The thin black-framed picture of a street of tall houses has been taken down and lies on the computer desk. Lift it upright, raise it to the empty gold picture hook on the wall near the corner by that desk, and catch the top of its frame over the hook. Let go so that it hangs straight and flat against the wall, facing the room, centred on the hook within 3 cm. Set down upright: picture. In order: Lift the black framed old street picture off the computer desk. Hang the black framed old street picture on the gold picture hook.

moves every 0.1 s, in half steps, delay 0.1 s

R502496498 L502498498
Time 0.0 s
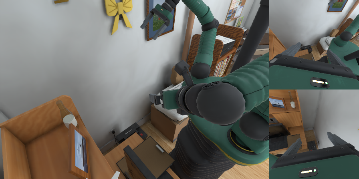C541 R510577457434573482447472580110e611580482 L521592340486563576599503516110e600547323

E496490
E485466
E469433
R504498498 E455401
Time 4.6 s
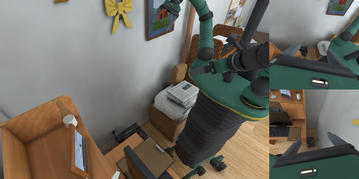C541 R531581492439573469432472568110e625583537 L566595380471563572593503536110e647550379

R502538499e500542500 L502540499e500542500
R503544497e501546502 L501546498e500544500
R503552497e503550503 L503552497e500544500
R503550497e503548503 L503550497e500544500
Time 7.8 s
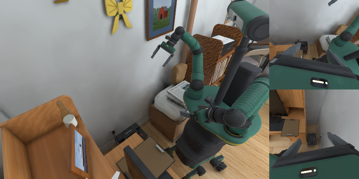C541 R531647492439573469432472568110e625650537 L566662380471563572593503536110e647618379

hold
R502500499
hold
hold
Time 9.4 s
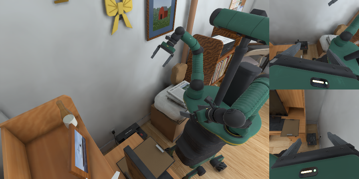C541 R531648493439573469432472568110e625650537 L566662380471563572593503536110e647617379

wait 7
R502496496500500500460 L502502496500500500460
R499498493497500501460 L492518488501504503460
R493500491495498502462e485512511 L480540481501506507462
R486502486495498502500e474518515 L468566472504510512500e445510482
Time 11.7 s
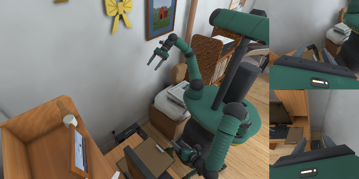C541 R518654482438564455431480569066e611660544 L551727364464541584588546516066e603645351

R484512487495500502500 L506604502501498533500e470578447
R484510487495500502500 L510602508501494535500e474582448
R484510487495500502500 L510598513500492537500e480586449
R484512487495500502500 L509594519498488536500e485590453
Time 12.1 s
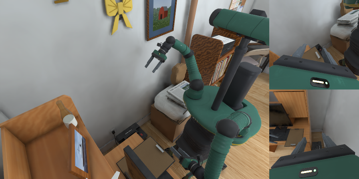C541 R513657479437562453431482570066e609662545 L552750365453529583573565518066e598663340

R484512487495500502500 L508586523496486535500
R484512487495500502500 L506578526494484534500
R485512489 L505572530494482534500
R486514488497502503500 L501566535493480532500
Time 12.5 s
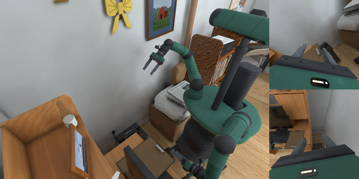C541 R509660477436559450431484570066e607664546 L552768371439517577552582523066e597682331

R486514486495502502500 L497558538491478531500e502584486
R486514488495500502500 L495550539490476528500e502584494
R485514489497500503500 L489544541489474526500e502582501
R483514489497500503500 L487538542488472523500
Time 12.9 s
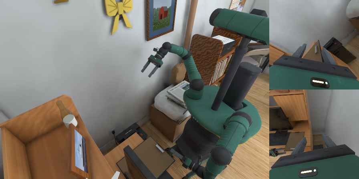C541 R506664474435557449431486571066e605665546 L551780379425505566528593525066e598701329

R486514488497500503500 L485532541487470521500
R486514486495500502500 L482526538486468518500
R486512486 L479520539485468515500
R486514486497500503500 L478514538484468513500
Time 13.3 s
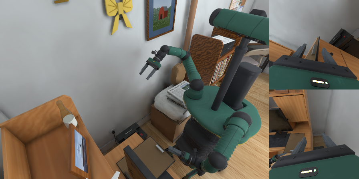C541 R502667471435554447431487572066e603667547 L547787387412499547509598519066e599716331

R488514486495500502500 L477512536485466509500
R488514486495500502500 L474508531484466507500
R488514486497500503500 L476504527484466502500
R488512486497500503500 L479502519487468499500
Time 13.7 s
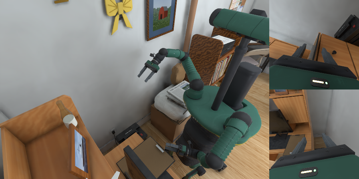C541 R499671469434552446431488572066e601669547 L541790394403497525499600508066e600728337

R492510488 L485500515490474498500
R496506490497500501500 L489498511491480496500
R499504493 L493498506493486497500
L497498503
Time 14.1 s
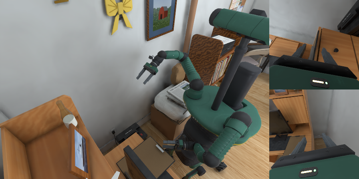C541 R496674467434550445432489572066e599670547 L538791398400500507500600501066e600733341

L500498500500498500500
R503496499
L503496499
hold
R503496499
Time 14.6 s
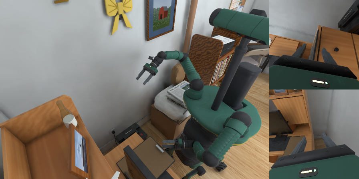C541 R496674467433550445432489572066e599670547 L537791398400500505500600500066e600733341

hold
R505494498 L502494501
R505492498
hold
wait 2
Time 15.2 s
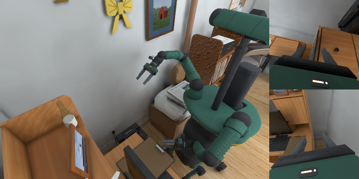C541 R496673466434550445432489572066e599670547 L537790398400500505500600500066e600733341

L483496484499500502480
L464496468
L449496455
L446498454e491472490
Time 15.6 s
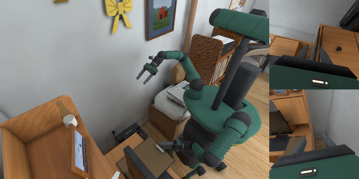C541 R496673466433550445432489572066e599670547 L530790393400499505499600499046e599730339

L455498462
L469496474
L486496486
R504496500
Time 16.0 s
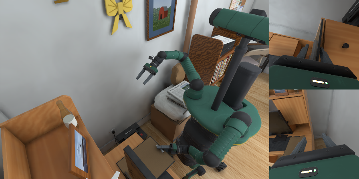C541 R496673466433550445432489572066e599669547 L523790387400500505500600500046e598727338

hold
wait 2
L503498499500500500460
L503498499500500500460
L503498499500500500460
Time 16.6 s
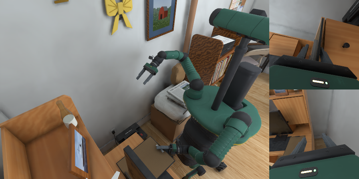C541 R496673466434550445432489572066e600670547 L523790387400500505500600500036e598727338

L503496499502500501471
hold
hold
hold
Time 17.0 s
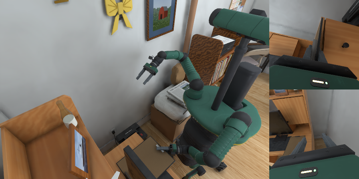C541 R496673466434550445432489572066e600670547 L523791386400500505500600500022e598727338

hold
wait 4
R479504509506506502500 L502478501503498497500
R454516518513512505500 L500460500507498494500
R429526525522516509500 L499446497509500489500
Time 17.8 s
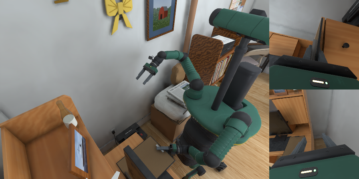C541 R493675468432551448434486574066e598667546 L523788387400503505503600502022e598723336

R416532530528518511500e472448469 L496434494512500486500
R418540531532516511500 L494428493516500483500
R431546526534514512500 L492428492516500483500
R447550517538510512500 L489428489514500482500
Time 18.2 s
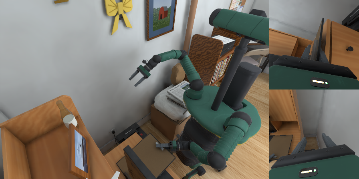C541 R476683474423555466443467575066e591658539 L522775386401514505514598512032e599707328

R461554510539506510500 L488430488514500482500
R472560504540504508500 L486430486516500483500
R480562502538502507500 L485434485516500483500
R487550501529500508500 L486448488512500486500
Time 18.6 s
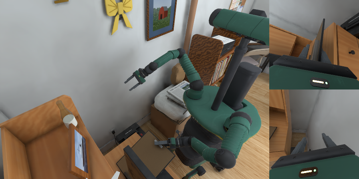C541 R467696475419556484449444565066e585651532 L519762383404526507527594523042e603687324

R496536500521500507500 L495476496508502486500e490414528
R497530501517500505500 L498482495506502490500e443358611
R497528501517500505500 L497480492506502490500e429332683
R493534506519502506500 L484458487507500488500e461346694
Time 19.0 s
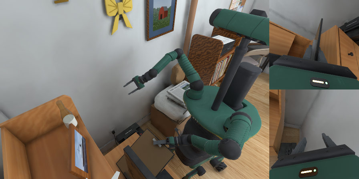C541 R465705476416554493451432555066e580651530 L517756381406532510534590528022e595662343

R487544510523502512500 L475440483511498483500e514380627
R482550512527504520500 L473432480515498480500e549406553
R476544516525506528500 L485438483514498482500
R472534521523508533500 L495440487514500482500
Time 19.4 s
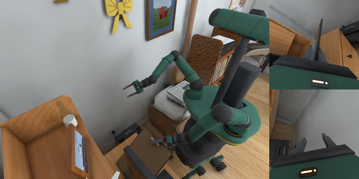C541 R461715478411546503460419543066e571660530 L512745378410543513544582537022e602641360

R470524531518508535500 L499442493514500482500
R474516537513510536500 L500444496514500482500
R477512540513510538500 L502448501516502483500
R482512538513510538500 L504452500516502483500
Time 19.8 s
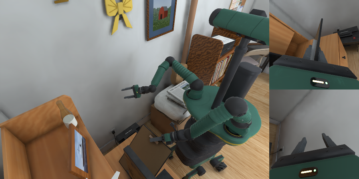C541 R454720485403521513485407534066e564676532 L511734377418553519555570546022e613633359

R488512538514510538500 L508456501514500482500
R496514535515508537500 L512458503515498480500
R507516531518506535500 L515462506515500480500
R513516525518506535500 L513462505517500481500
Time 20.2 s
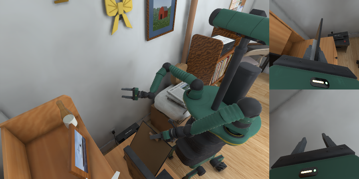C541 R452724493402494520511404525066e560690532 L512726378426562525564556552022e623632349

R520518515520504534500 L514462508518500482500e528572384
R524522504523500533500 L516464509520500482500
R532524496524498531500 L521468517519502484500
R539524490525496530500e493560484 L523470523519500484500
